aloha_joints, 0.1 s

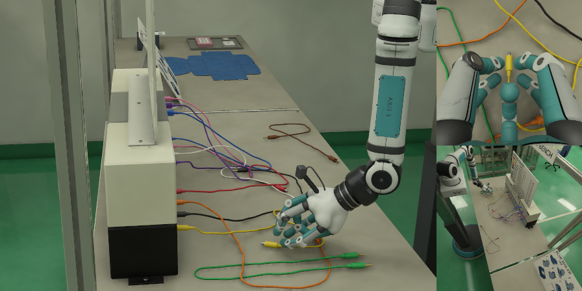R joints -58 83 95 -97 49 -40, 456 279 36, 70 -29 -66, -72 -34 -61, 28, tips 0 -25 147, 23 -8 147, 12 17 147, 13 -17 93, -19 -7 147. Torso joints 970. Base. Camera 771 1524 716, -12 -93 -35, -99 13 0
[-1.006, 1.443, 1.650, -1.699, 0.847, -0.695, 0.18, 0.000, -0.025, 0.147, 0.023, -0.008, 0.147, 0.012, 0.017, 0.147, 0.013, -0.017, 0.093, -0.019, -0.007, 0.147, 0.970, 0.000, 0.000, 0.000]

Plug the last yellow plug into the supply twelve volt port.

[-0.975, 1.456, 1.631, -1.726, 0.846, -0.702, 0.18, 0.000, -0.024, 0.147, 0.024, -0.007, 0.146, 0.011, 0.016, 0.147, 0.013, -0.017, 0.094, -0.018, -0.007, 0.147, 0.970, 0.000, 0.000, 0.000]
